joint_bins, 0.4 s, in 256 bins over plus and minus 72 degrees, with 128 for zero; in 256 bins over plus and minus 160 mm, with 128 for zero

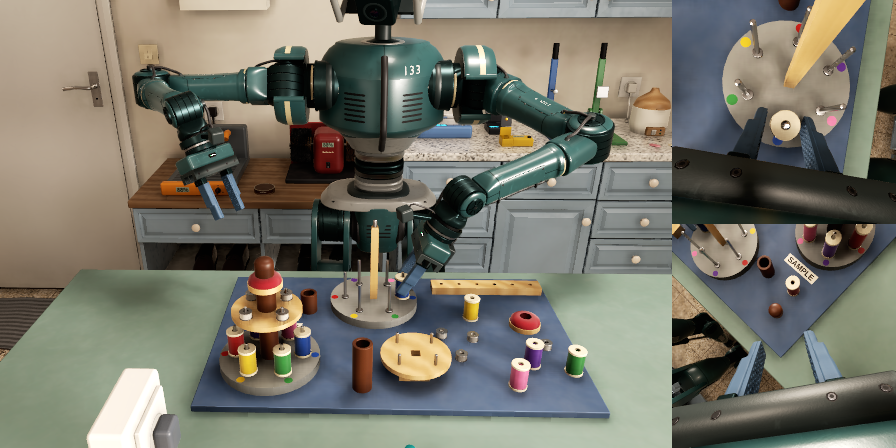R joints 117 91 -114 124 -78 66 -25, 382 -313 190, 27 39 -88, 82 -57 0, 45. L joints 79 36 -98 100 -86 51 -31, 446 31 63, 0 -50 -87, -100 0 0, 39. Torso joints 467. Base. Camera 1435 -65 643, -91 -3 -42, -3 100 -1

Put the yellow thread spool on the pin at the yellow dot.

129 128 129 128 129 129 128 105 136 135 128 133 136 132 125 99 125 128 128 128
